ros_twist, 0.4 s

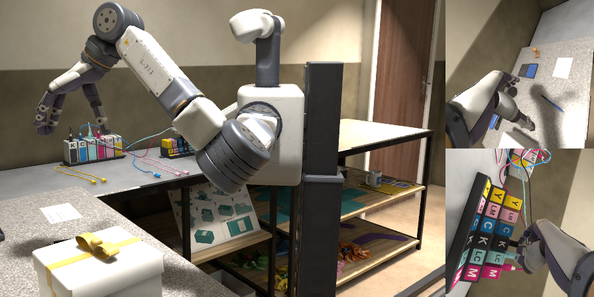R 450 -650 108, 19 -95 -25, 97 14 21, 0, tips 16 38 105, 19 55 109, 7 44 65, -10 42 58, -22 42 52. L 421 460 315, 0 0 -100, -100 0 0, 96, tips 15 12 123, 21 -106 124, 4 -106 125, -13 -107 122, -28 -104 102. Base. Camera 38 1239 458, 11 -97 -22, -99 -12 0

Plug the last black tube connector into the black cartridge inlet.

right_twist: {linear: {x: 0.001, y: -0.001, z: -0.001}, angular: {x: 0.00, y: 0.00, z: 0.00}}
right_gripper: {position: 0.011}
right_thumb: {thumb_x: -0.001, thumb_y: -0.018, thumb_z: 0.003}
right_index: {index_x: -0.004, index_y: 0.020, index_z: 0.002}
right_middle: {middle_x: 0.000, middle_y: 0.001, middle_z: 0.012}
right_ring: {ring_x: 0.000, ring_y: 0.000, ring_z: 0.010}
right_little: {little_x: 0.000, little_y: -0.001, little_z: 0.009}
left_twist: {linear: {x: 0.000, y: 0.000, z: 0.000}, angular: {x: 0.00, y: 0.00, z: 0.00}}
left_gripper: {position: 0.096}
left_thumb: {thumb_x: 0.000, thumb_y: 0.000, thumb_z: 0.000}
left_index: {index_x: 0.000, index_y: 0.000, index_z: 0.000}
left_middle: {middle_x: 0.000, middle_y: 0.000, middle_z: 0.000}
left_ring: {ring_x: 0.000, ring_y: 0.000, ring_z: 0.000}
left_little: {little_x: 0.000, little_y: 0.000, little_z: 0.000}
cmd_vel: {linear: {x: 0.000, y: 0.000}, angular: {z: 0.000}}
